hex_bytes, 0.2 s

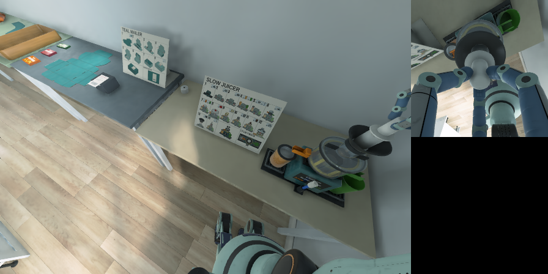R 492 269 215, 1 100 0, 7 0 -100, 21, tips 0 -19 146, 17 9 146, -15 9 146. Base. Camera 1462, 0 85 53, 100 0 0

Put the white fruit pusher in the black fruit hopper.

8017FE8B0800800800F42800800800800800800800800800800800800
